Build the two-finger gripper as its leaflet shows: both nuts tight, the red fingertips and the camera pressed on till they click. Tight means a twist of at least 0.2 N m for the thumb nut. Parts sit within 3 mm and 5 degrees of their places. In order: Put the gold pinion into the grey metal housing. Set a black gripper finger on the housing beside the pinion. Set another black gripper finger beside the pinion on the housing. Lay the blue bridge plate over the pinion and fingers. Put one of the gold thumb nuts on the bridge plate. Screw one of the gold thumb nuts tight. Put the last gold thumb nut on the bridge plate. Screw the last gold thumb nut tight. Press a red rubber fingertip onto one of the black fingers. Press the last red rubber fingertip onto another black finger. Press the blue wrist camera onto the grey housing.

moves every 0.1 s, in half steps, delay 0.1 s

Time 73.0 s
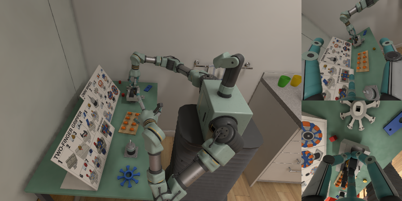C538 R470699551489599492596508472010t500489646i508501648m483509649e547650555 L497647419482523596598514515142t500582647i571459647m429459647e522693330

R498504498
R500500498500500498500
hold
hold
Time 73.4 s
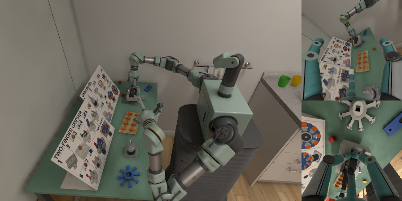C538 R469700551491599493596506473010t500489646i508501648m483509649e544650553 L497647419482523596598514515142t500582647i571459647m429459647e522693330

hold
Rt500499501i498501499m505498499
Rt500500501i499500500m501500500
Rt500499500i501501500m499501500
Rt500498499i502501499m498501499
R502498498t500496499i503502499m497502499
Rt500492500i508506500m495503499
Rt500486501i514511500m492505499
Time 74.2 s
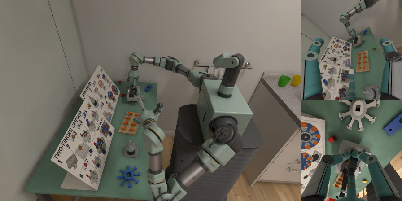C538 R469700551492599492596506473013t500487646i510502647m481510649e544650553 L497647419482523596598514515142t500582647i571459647m429459647e522693330

Rt500490501i512510500m496503499
Ri507506500m499502499
Rt500498500m501500499
Rt500495500i503503500m498501499
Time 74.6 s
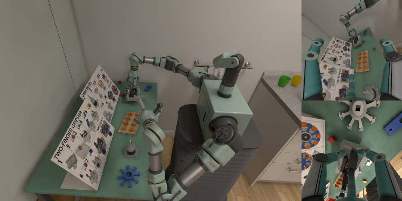C538 R469700551492599492596506473036t500475647i522512647m475514648e544650553 L497647419482523596598514515142t500582647i571459647m429459647e522693330

R504490494t500492500i506505499m494503499
R505482490
R509464485
R511450483i502501500m499501500
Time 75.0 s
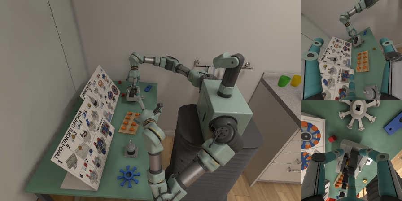C538 R469699550491599492596506473048t500468647i527516646m472516646e544649553 L497647419482523596598514515142t500582647i571459647m429459647e522693330

R509432485
R505426490
R504438494
R502458496
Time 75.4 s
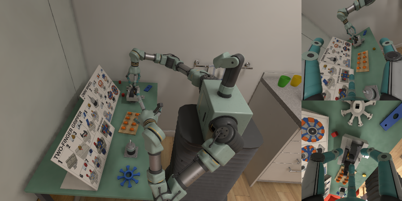C538 R470689548491599492596506473051t500466647i529517646m471517646e545644554 L497647419482523596598514515142t500582647i571459647m429459647e522693330

R502478496
hold
hold
hold
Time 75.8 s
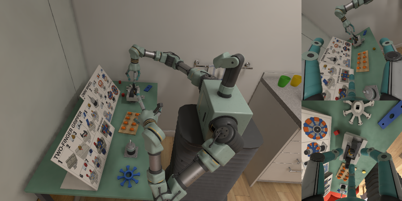C538 R470684548492599492596506473051t500466647i529517646m471517646e544641553 L497647419482523596598514515142t500582647i571459647m429459647e522693330

Rt500496501i503501501m497502501
Rt500484504i514508504m486508504
Rt500467504i527516504m473516504
Rt500461500i532519500m468519500
Rt500470496i529517496m471517496
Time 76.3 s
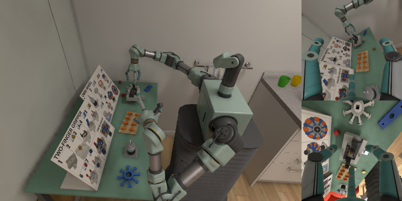C538 R470684547492599492596506473081t500450651i542524650m458524650e544641553 L497647419482523596598514515142t500582647i571459647m429459647e522693330

Rt500482496
Rt500491497
Rt500495499
hold
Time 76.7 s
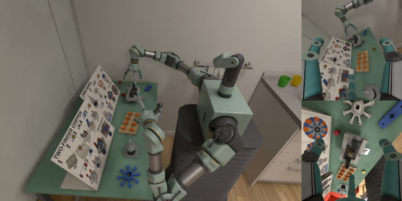C538 R470684547492599492596506473142t500418647i570541647m430541647e544641553 L497647419482523596598514515142t500582647i571459647m429459647e522693330

Rt500502500i500499500m501499500
R508500503502504500500t500514500i492495500m508495500
R519506511504508500500i489494500m511494500
R538518525506522504500t500511500i490494500m510494500
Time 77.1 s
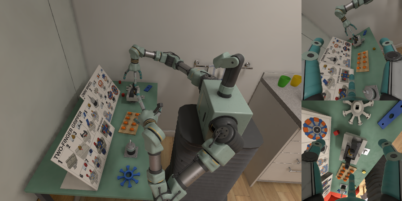C538 R471684548492599493596506471135t500425647i566538647m434538647e544641553 L497647419482523596598514515142t500582647i571459647m429459647e522693330

R561532542511538507500t500507500i491495500m510495500
R576542553513552511500t500506500i490494500m510494500
R578546554515560513500t500505500i490494500m510494500
R576546551515562515500t500505500i490494500m510494500
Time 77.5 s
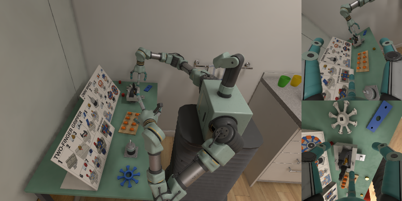C538 R479690555487599500588511454112t500434647i555532647m445532647e556646560 L497647419482523596598514515142t500582647i571459647m429459647e522693330

R574550549513562517500t500507500i490494500m510494500
R565552543511554517500t500508500i490494500m510494500
R553552536507544516500t500509500i490494497m510494497
R536544523505530512500t500509500i490494493m510494493
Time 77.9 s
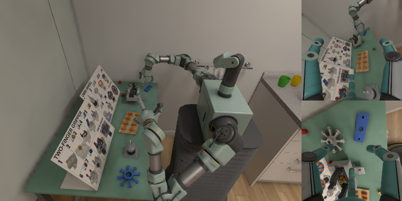C538 R492699565480597515563524426088t500442647i543525647m457525647e573649566 L497647419482523596598514515142t500582647i571459647m429459647e522693330

R523532512502518506500t500509500i496498497m504498497
R512518503502510504500t500509499i497498496m503498496
Rt500511493
R502500500t500503499i495497497m505497497
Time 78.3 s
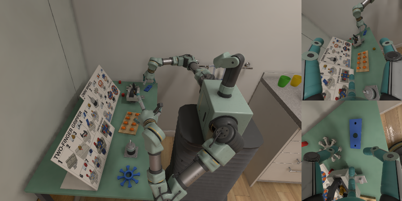C538 R497706568478595521550530419066t500455646i534519641m466519641e579649567 L497647419482523596598514515142t500582647i571459647m429459647e522693330

Rt500509500i487493495m512493495
Rt500503497i500501500m500501500
Rt500507497i496498499m504498499
Rt500499496i506503501m494504501
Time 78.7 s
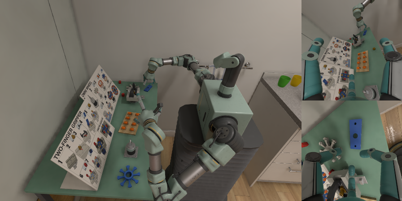C538 R497706569477595521550530418049t500463644i526515638m474515638e580649567 L497647419482523596598514515142t500582647i571459647m429459647e522693330

Ri505502501m495503501
Rm495503501
Rt500499499
Ri501501500
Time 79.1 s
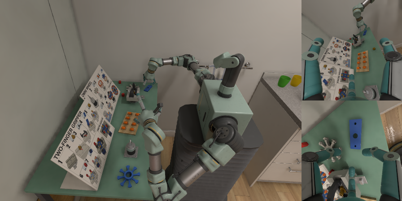C538 R497706569478595521550530419058t500462640i532518640m468519639e580649567 L497647419482523596598514515142t500582647i571459647m429459647e522693330

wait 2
R500508500493498492500
R496524504487498485500
R493542511476496472500
R491552511469494466500
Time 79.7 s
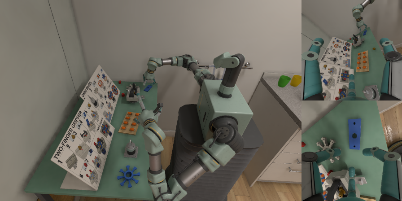C538 R497707569480596519551527418059t500462639i533519640m467519640e578650567 L497647419482523596598514515142t500582647i571459647m429459647e522693330

R493558509474494470500
R496558504483496481500
R500552502491498491500
R502540500
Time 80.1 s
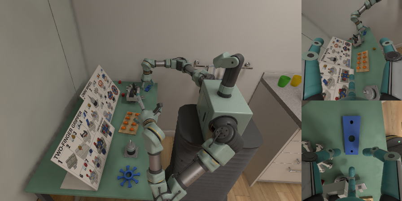C538 R495719570499600501557502418060t500462639i533519640m467519640e566655563 L497647420482523596598513515142t500582647i571459647m429459647e522693330

R502528498
R502516498
R502506498
R502504498
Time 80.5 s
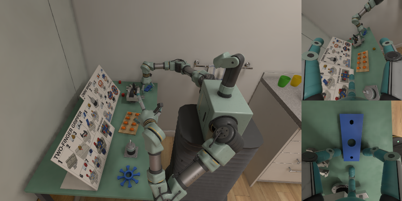C538 R495725571501600499557499418059t500463639i533519640m467519640e565658562 L497647419482523596598514515142t500582647i571459647m429459647e522693330

hold
Rt500499501
hold
Rt500501499i496498495m503498495
R502506498t500505494i495497494m504497494
Ri496497494m504497494
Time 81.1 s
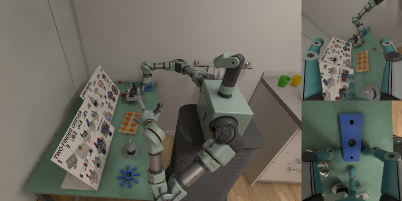C538 R495725571500600500557500418058t500463639i532519638m468519639e565658562 L497647419482523596598514515142t500582647i571459647m429459647e522693330

R502506496i496498497m504497497
R502502496i496498499m504498499
R502502496i496498500m504498500
R504502498t500502500i500499500m505498500
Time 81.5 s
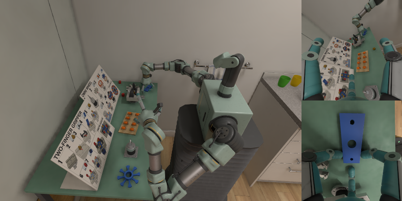C538 R495727571500600500557500418046t500468633i527516633m473515633e565659562 L497647419482523596598514515142t500582647i571459647m429459647e522693330

R502502498t500498503i501500500m505497500
Rm505497500
Rm504497500
Rm505497500
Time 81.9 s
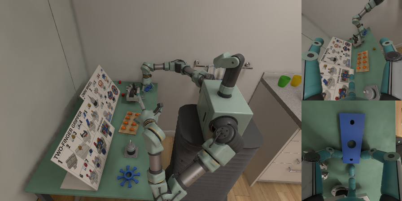C538 R495727571500600500557500418042t500468633i526515633m479512633e565659562 L497647419482523596598514515142t500582647i571459647m429459647e522693330

Rm505497500
Rm505497500
Rm505497500
Rm505497500
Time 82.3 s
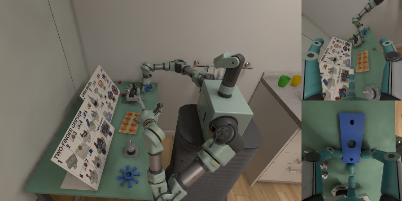C538 R495727571500600500557500418038t500468634i526516633m484509633e565659562 L497647419482523596598514515142t500582647i571459647m429459647e522693330

Rm505497500
Rt500498502i499499499m501500499
Rt500504498i494497497m504498496
Rt500508496i489494494m508496493
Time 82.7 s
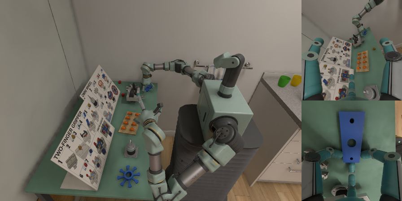C538 R495727571500600500557500418035t500468634i527515633m489506633e565659562 L497647419482523596598514515142t500582647i571459647m429459647e522693330

Rt500511495i487492493m511494491
Rm510494493
Rt500509497i488490494
R504498496500500500500t500507498i490491495m506496497
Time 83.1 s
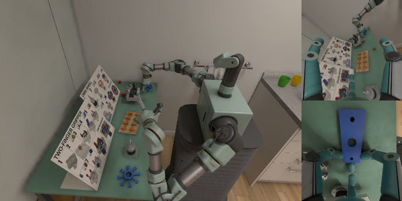C538 R495728571500600500557500418029t500470632i524516631m492505630e565659562 L497647419482523596598514515142t500582647i571459647m429459647e522693330

Rt500508497i489490494m506496496
hold
hold
R502496498i490489493
R502492498
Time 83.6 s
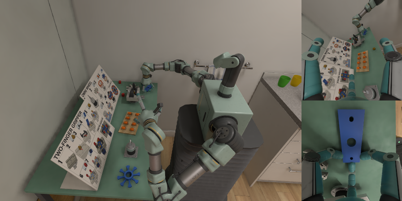C538 R495727570500600500557500418029t500470632i524516632m492505631e565659562 L497647419482523596598514515142t500582647i571459647m429459647e522693330

R502488498
R502484498t500506498i494491496m503498498
R502478500i494491495m502498498
R502470500
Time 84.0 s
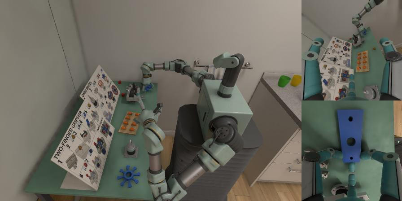C538 R495726570500600500557500418029t500470632i524515632m492505630e565658562 L497647419482523596598514515142t500582647i571459647m429459647e522693330

R502460500t500506497i493491495m502498499
R502446498500496500500t500507497
R502422494500474502500t500508496i491490493m503497498
R499400490502448502500t500509496i490489493m504496497
